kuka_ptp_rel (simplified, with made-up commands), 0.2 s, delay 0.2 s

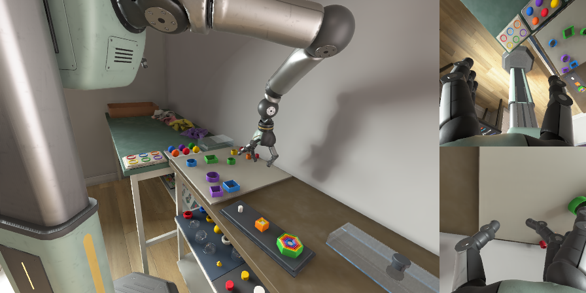R joints 61 78 -91 103 -55 -15 44, 424 -470 75, 12 -1 -99, 41 91 4, 46, tips 0 -33 145, 23 102 129, 0 31 146, -23 100 132. L joints 140 31 -112 127 -68 37 -85, 395 115 441, 0 0 -100, 0 -100 0, 126, tips 0 76 145, 23 -74 147, 0 -74 147, -23 -74 147. Torso joints 853. Camera -372 -467 435, 91 21 -36, 24 -97 4

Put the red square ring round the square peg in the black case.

R: PTP_REL {A1 1.17, A2 -6.49, A3 1.29, A4 -6.50, A5 -1.34, A6 0.08, A7 -1.70}
R: GRIP(45.7)
L: PTP_REL {A1 0.03, A2 0.01, A3 0.05, A4 0.07, A5 0.01, A6 0.01, A7 0.09}
